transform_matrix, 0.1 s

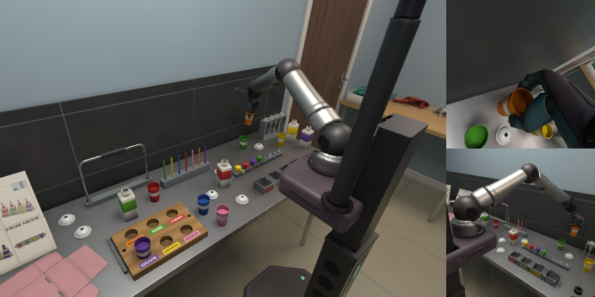R 735 -299 205, 0 0 -100, 65 -76 0, 44, tips 15 15 124, 24 75 125, 6 75 125, -10 41 58, -22 41 52. Base. Camera -256 783 828, 64 -57 -52, -64 -77 5
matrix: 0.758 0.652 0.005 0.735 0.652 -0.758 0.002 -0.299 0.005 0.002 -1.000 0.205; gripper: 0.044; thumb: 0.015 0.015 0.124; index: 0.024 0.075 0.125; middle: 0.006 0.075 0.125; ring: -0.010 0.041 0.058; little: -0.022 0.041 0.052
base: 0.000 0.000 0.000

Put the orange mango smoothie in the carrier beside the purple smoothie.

matrix: 0.735 0.678 -0.005 0.721 0.678 -0.735 0.003 -0.259 -0.002 -0.005 -1.000 0.222; gripper: 0.030; thumb: 0.016 0.023 0.124; index: 0.024 0.070 0.125; middle: 0.006 0.071 0.124; little: -0.021 0.041 0.052
